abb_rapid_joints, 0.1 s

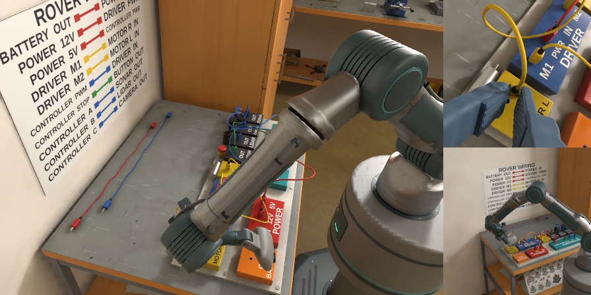R joints -43 47 87 -30 70 -49, 513 283 67, 9 -56 -82, -95 -29 10, 11. Torso joints 53. Base. Camera 391 710 726, 16 -75 -65, -97 -25 5
MoveAbsJ [-42.5,47.1,86.8,-30.2,69.5,-49.4], vmax, fine, tool0;
g_MoveTo 11.2;
Set_torso [52.9];
Set_base [0.0,0.0,0.0];

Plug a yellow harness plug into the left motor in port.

MoveAbsJ [-42.9,47.3,86.8,-30.0,69.5,-49.1], vmax, fine, tool0;
g_MoveTo 0.0;
Set_base [0.1,0.0,0.0];
